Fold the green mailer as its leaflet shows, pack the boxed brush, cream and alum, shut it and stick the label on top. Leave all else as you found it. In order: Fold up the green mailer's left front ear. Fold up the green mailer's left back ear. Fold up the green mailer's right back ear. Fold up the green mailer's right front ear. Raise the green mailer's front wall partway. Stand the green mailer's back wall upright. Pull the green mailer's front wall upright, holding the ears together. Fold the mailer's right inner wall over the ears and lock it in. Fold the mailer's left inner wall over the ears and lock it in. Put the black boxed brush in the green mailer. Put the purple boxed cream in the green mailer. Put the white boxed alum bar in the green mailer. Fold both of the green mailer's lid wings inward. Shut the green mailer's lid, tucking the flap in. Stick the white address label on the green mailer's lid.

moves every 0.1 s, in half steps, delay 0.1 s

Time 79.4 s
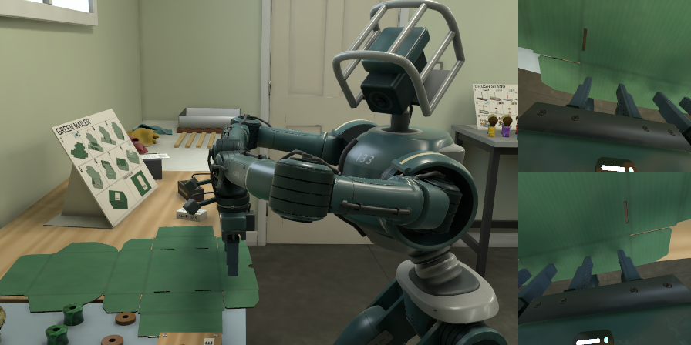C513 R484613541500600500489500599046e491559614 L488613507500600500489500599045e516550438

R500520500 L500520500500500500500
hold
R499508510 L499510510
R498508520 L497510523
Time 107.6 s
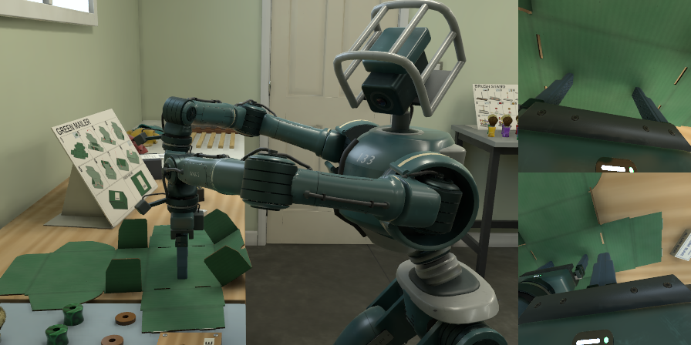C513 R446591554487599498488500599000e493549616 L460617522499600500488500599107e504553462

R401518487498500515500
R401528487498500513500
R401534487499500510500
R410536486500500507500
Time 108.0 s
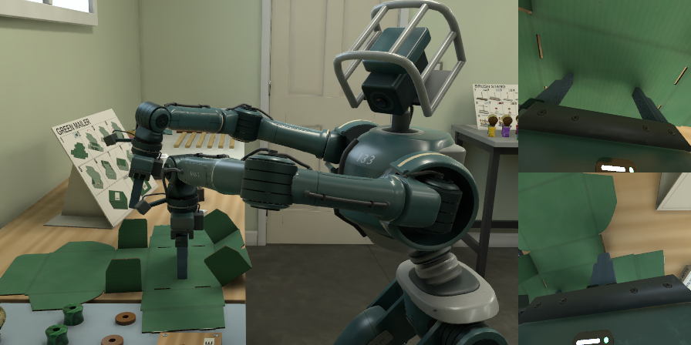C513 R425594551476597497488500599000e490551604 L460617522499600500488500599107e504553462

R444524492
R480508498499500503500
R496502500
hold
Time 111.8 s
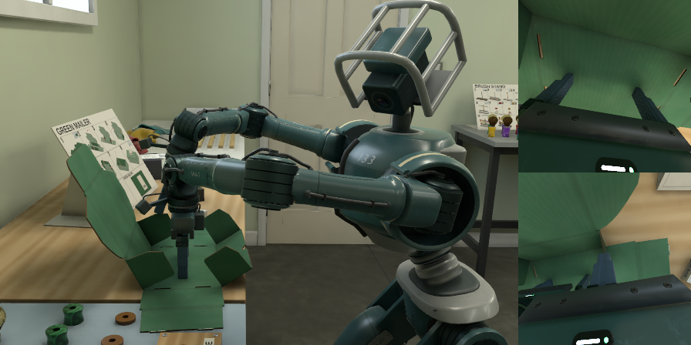C513 R443597553465593495485500599000e495551622 L461617522499600500488500599107e504553462

R525542506501500497500
R509536504
R497526502
hold
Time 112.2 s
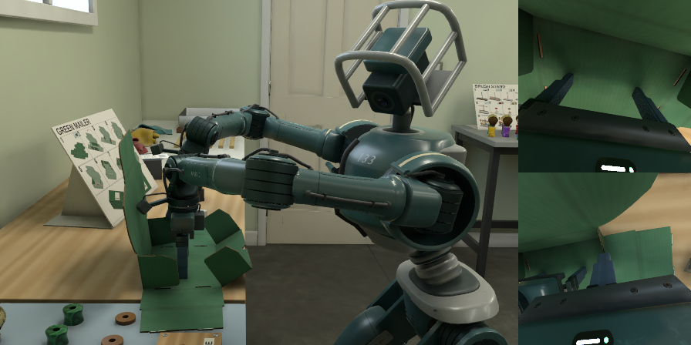C513 R448600554465593494485500599000e496552625 L461617522499600500488500599107e504553462

hold
R498520501 L499500498501500497460
R504518502 L499474498502500499460e503480498
R504516502 L501448497500498504460
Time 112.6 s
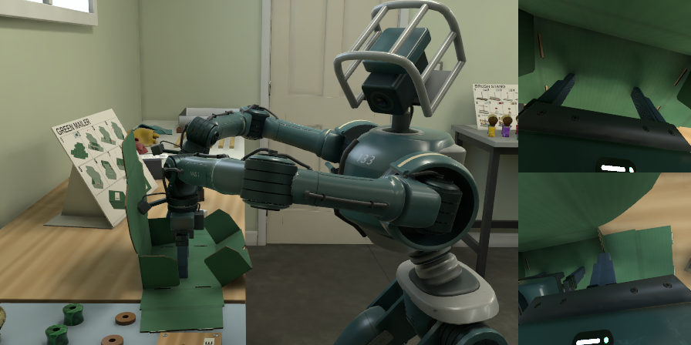C513 R449600554465594494485500599000e496552626 L461616522500600500488500599097e504553462

L508438493499498510460
L515434486499500517466
L523428479497500525500
L531432477495500531500e540442455
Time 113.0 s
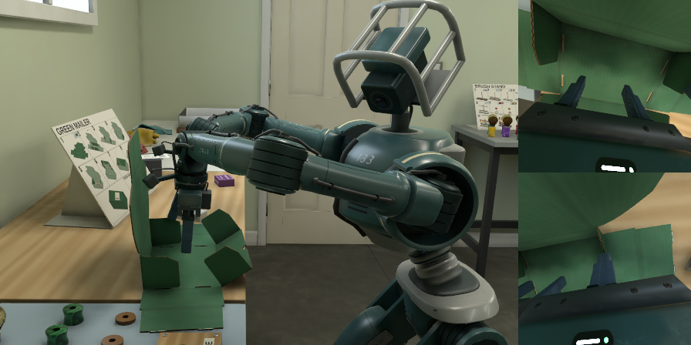C513 R449601554465594495485500599000e496552626 L463602519489599499488500599061e508545458

L537444473496500533500
L549468461497498530500
L559490455496498528500
L566510451496500524500
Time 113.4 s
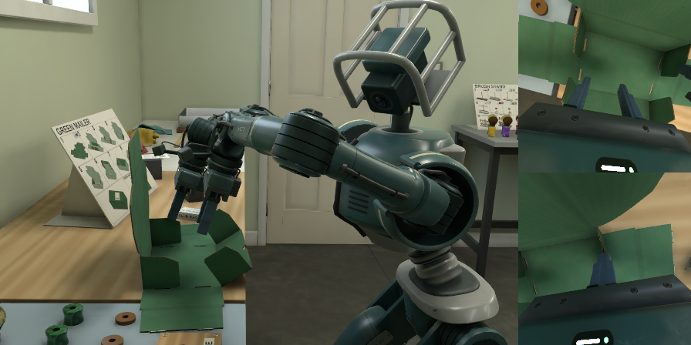C513 R449601554465594495485500599000e496552626 L473591512465594496487499599050e517534446

L568520450496500521500
L570524449496500521500
L565524454495500519500
L539516472497500511500e525498476
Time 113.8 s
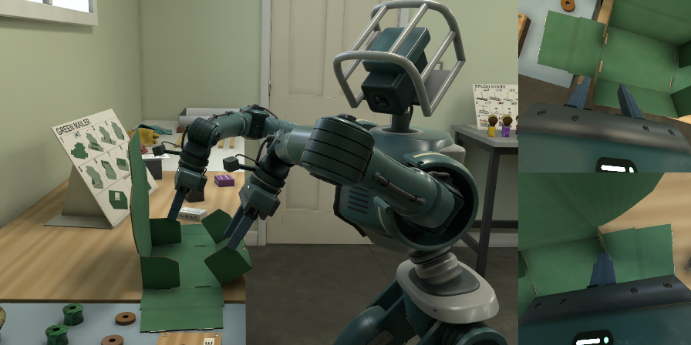C513 R449601554465594495485500599000e496552626 L488595501449586494487500599050e527534433

L513506490e511496491
hold
hold
hold
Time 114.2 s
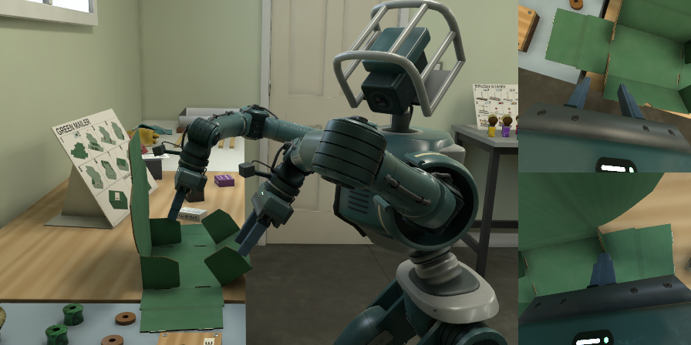C513 R449601554465594495485500599000e496552626 L492596498446584493487500599050e531534429

hold
L497502502
L496504500
hold
hold
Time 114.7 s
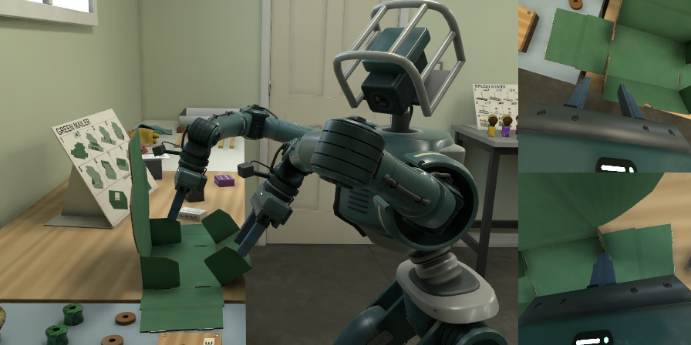C513 R449601554465594495485500599000e496552626 L491597498446584493487500599050e530534430

hold
R497510499 L485522498
R500510500 L470544497
L465552496
L465550496
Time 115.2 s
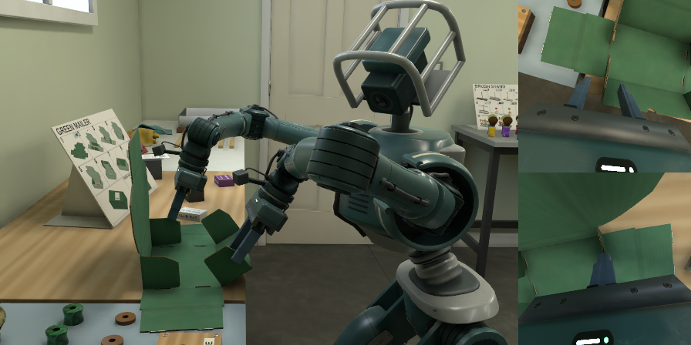C513 R450601554465594495485500599000e496552626 L488601498446584493487500599050e528537430

L465548496
L467548496e483524503
L470540497e485518507
L470526497e490512503
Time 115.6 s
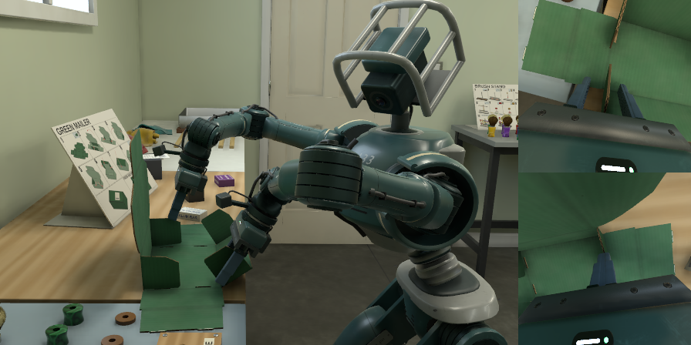C513 R450601554465594495485500599000e496552626 L480612497446584493487500599050e524543431

L466508497e495506503
R497508499 L462500495e497502502
L457500495e495502503
L457504495500500500500e492504507
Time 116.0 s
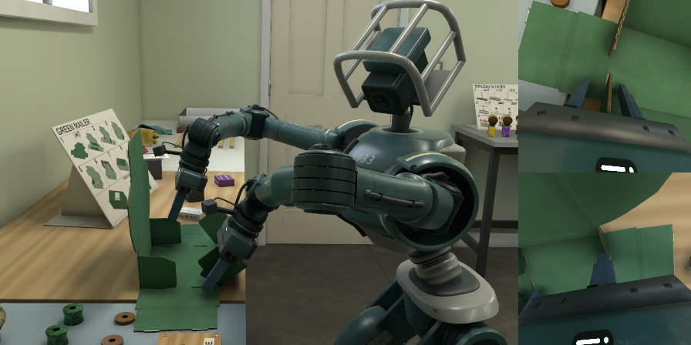C513 R450601554465594495485500599000e496552626 L472614496446584493487500599050e522545432

L457506495e492504507
L457510495
L457514495
L461518498
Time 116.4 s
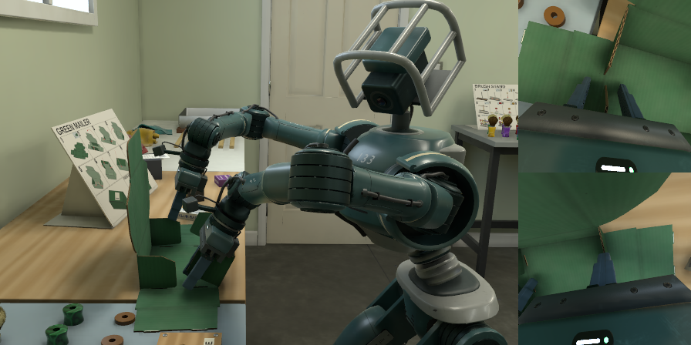C513 R450601554465594495485500599000e496552626 L464613496447584493487500599050e521545433

L476518498
hold
hold
L500512500
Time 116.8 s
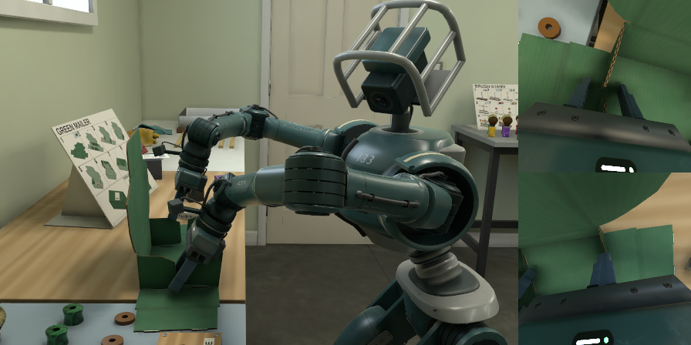C513 R450601554465594495485500599000e496552626 L459614495447585494487500599050e520546434

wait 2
L496514500499500503460
L490516499499500503460
L495516499499498503460
L499514498499498503463
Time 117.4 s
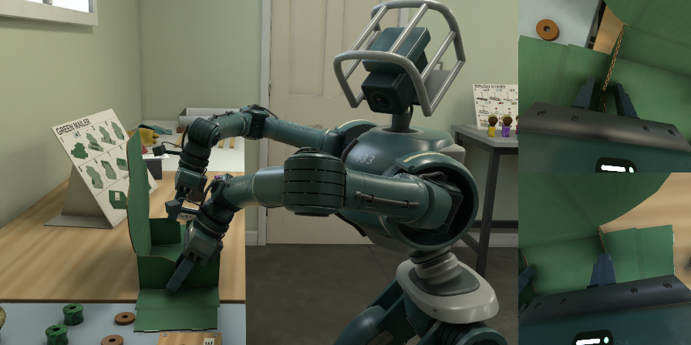C513 R450601554465594495485500599000e496552626 L458615495447584494488500599032e520547435

hold
hold
hold
L502512499
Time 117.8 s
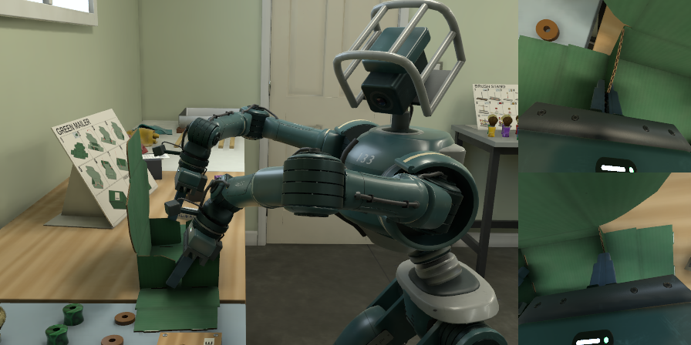C513 R450601554465594495485500599000e496552626 L457615495447584494487499599003e519547435

R499504503501500497500
R509478515499500494500e509482511
R519452531498502489500e518474526
R514460562494504483500
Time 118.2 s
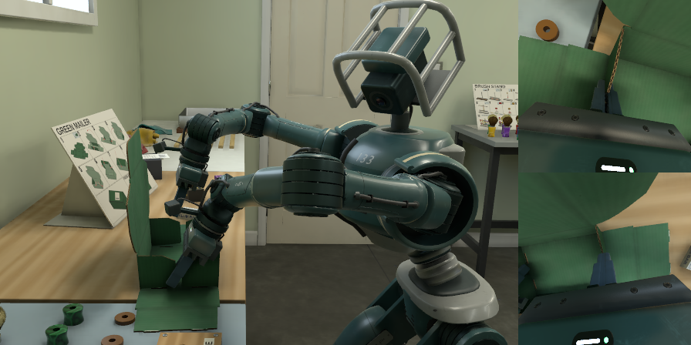C513 R451597557468595494485501599000e497551627 L457615495447584494488500599002e519547435

R504488588492506472500
R495516601495504468500
R488532596497500472500
R484544594501500474500
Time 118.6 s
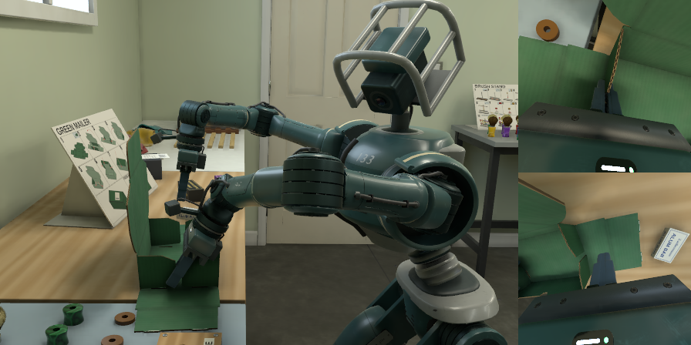C513 R452596576487599490489508599000e503552638 L458615495447584494487500599002e519547435

R483546585504498476500e511516519
R490530550503498486500
hold
hold
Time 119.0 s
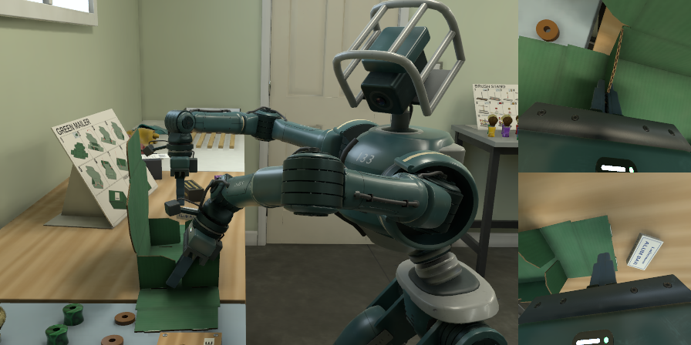C513 R450603590501600491489509599000e506556643 L458615495447584494487500599002e519547435

hold
hold
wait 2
R498502501
R498504501500500500540
